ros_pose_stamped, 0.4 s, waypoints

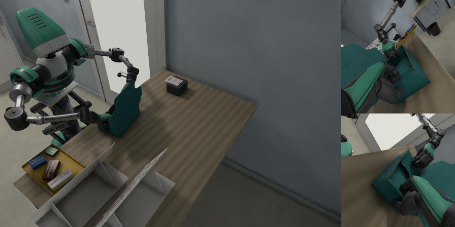R 573 -148 863, 31 2 -95, -9 100 -1, 4, tips 14 31 124, 21 50 125, 4 50 123, -13 49 122, -28 49 110. L 560 71 887, 21 -28 -94, -3 96 -29, 23, tips 14 -33 121, 21 -70 125, 4 -70 124, -12 -73 122, -28 -74 109. Base. Camera 1356 -885 1931, -32 65 -69, 90 43 -1
right_pose: {position: {x: 0.5726, y: -0.1481, z: 0.8633}, orientation: {x: -0.046, y: 0.987, z: 0.005, w: 0.156}}
right_gripper: {position: 0.0036}
right_thumb: {thumb_x: 0.0145, thumb_y: 0.0312, thumb_z: 0.1242}
right_index: {index_x: 0.0207, index_y: 0.0497, index_z: 0.1251}
right_middle: {middle_x: 0.0042, middle_y: 0.0498, middle_z: 0.1232}
right_ring: {ring_x: -0.0126, ring_y: 0.0486, ring_z: 0.1217}
right_little: {little_x: -0.0280, little_y: 0.0491, little_z: 0.1097}
left_pose: {position: {x: 0.5596, y: 0.0710, z: 0.8868}, orientation: {x: -0.028, y: 0.984, z: -0.144, w: 0.101}}
left_gripper: {position: 0.0225}
left_thumb: {thumb_x: 0.0144, thumb_y: -0.0327, thumb_z: 0.1209}
left_index: {index_x: 0.0211, index_y: -0.0700, index_z: 0.1246}
left_middle: {middle_x: 0.0044, middle_y: -0.0703, middle_z: 0.1238}
left_ring: {ring_x: -0.0121, ring_y: -0.0725, ring_z: 0.1219}
left_little: {little_x: -0.0277, little_y: -0.0737, little_z: 0.1092}
base: {forward: 0.0000, left: 0.0000, turn_left: 0.000}

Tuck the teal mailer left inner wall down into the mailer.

right_pose: {position: {x: 0.5734, y: -0.1470, z: 0.8630}, orientation: {x: -0.047, y: 0.987, z: 0.006, w: 0.156}}
right_gripper: {position: 0.0000}
right_thumb: {thumb_x: 0.0188, thumb_y: 0.0661, thumb_z: 0.1082}
right_index: {index_x: 0.0188, index_y: 0.0294, index_z: 0.1145}
right_middle: {middle_x: 0.0047, middle_y: 0.0441, middle_z: 0.1200}
right_ring: {ring_x: -0.0114, ring_y: 0.0435, ring_z: 0.1190}
right_little: {little_x: -0.0279, little_y: 0.0497, little_z: 0.1096}
left_pose: {position: {x: 0.5583, y: 0.0742, z: 0.8671}, orientation: {x: -0.020, y: 0.986, z: -0.063, w: 0.150}}
left_gripper: {position: 0.0034}
left_thumb: {thumb_x: 0.0168, thumb_y: -0.0410, thumb_z: 0.1201}
left_index: {index_x: 0.0210, index_y: -0.0609, index_z: 0.1231}
left_middle: {middle_x: 0.0044, middle_y: -0.0663, middle_z: 0.1239}
left_ring: {ring_x: -0.0121, ring_y: -0.0657, ring_z: 0.1218}
left_little: {little_x: -0.0277, little_y: -0.0676, little_z: 0.1091}
base: {forward: 0.0000, left: -0.0001, turn_left: -0.001}
